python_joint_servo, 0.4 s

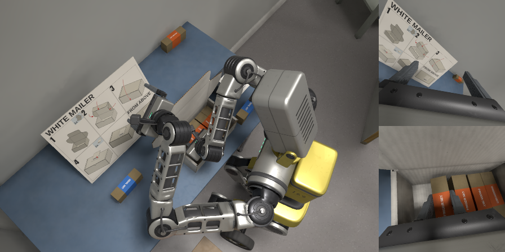R joints 126 -14 -113 105 -83 85 118, 362 32 60, 51 -36 -78, -23 -93 28, 38. L joints 97 35 -44 104 -114 93 72, 509 119 371, 79 -34 -51, -5 -87 49, 110. Torso joints 328. Base. Camera 198 462 1217, 16 -38 -91, -89 -45 3
right.servo_j([2.194, -0.239, -1.974, 1.831, -1.457, 1.484, 2.067])
right.gripper.move(0.038)
left.servo_j([1.695, 0.611, -0.773, 1.819, -1.981, 1.619, 1.252])
left.gripper.move(0.110)
torso.move(0.328)
base.move(0.000, 0.000, 0.000)

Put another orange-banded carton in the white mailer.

right.servo_j([2.197, -0.230, -1.976, 1.849, -1.458, 1.483, 2.074])
right.gripper.move(0.000)
